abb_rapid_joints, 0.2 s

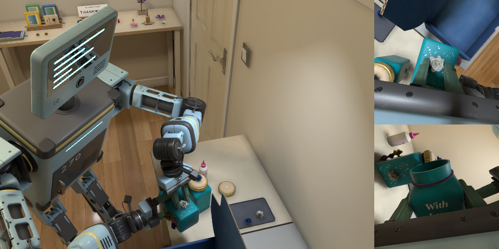R joints 105 31 -120 114 -66 -36 -129, 462 56 161, 42 91 -1, 1 1 100, 80. L joints 103 21 -71 104 68 -97 59, 514 37 218, 31 -10 -94, -31 -95 0, 28. Torso joints 438. Base. Camera 865 -534 1139, -38 65 -65, 86 51 1
T_ROB_R: MoveAbsJ [104.8,30.8,-120.0,113.7,-66.0,-36.1,-129.5], vmax, fine, tool0;
T_ROB_R: g_MoveTo 79.8;
T_ROB_L: MoveAbsJ [103.4,20.9,-71.4,104.0,67.5,-97.4,58.8], vmax, fine, tool0;
T_ROB_L: g_MoveTo 28.4;
Set_torso [438.3];
Set_base [0.0,0.0,0.0];

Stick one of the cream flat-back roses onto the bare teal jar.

T_ROB_R: MoveAbsJ [104.9,30.8,-120.0,113.8,-66.3,-36.4,-130.0], vmax, fine, tool0;
T_ROB_R: g_MoveTo 69.7;
T_ROB_L: MoveAbsJ [103.2,20.9,-71.5,104.0,67.4,-97.3,58.8], vmax, fine, tool0;
T_ROB_L: g_MoveTo 40.4;
Set_base [0.0,-0.1,0.0];
